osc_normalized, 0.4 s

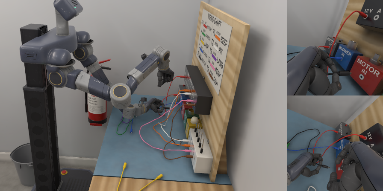R 565 6 230, -2 -3 -100, 39 92 -4, 10, tips 17 29 106, 17 65 108, 7 44 74, -10 41 66, -21 40 59. L 599 56 67, 92 9 -38, -6 -93 -35, 0, tips 17 -36 107, 19 -52 109, 6 -45 63, -10 -43 55, -22 -42 51. Base. Camera 465 -1362 786, 0 91 -41, 100 3 7

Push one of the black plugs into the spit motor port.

[0.000, 0.000, 0.000, 0.000, 0.000, 0.000, 0.79, 0.000, 0.000, 0.000, 0.000, 0.000, 0.000, 0.000, 0.000, 0.000, 0.000, 0.000, 0.000, 0.000, 0.000, 0.000, 0.237, -0.018, -0.108, -0.240, 0.059, 0.217, 1.00, 0.000, -0.009, -0.009, 0.000, 0.006, -0.009, 0.000, 0.000, 0.000, 0.000, 0.000, 0.000, 0.000, 0.000, 0.000, 0.000, 0.000, 0.000]
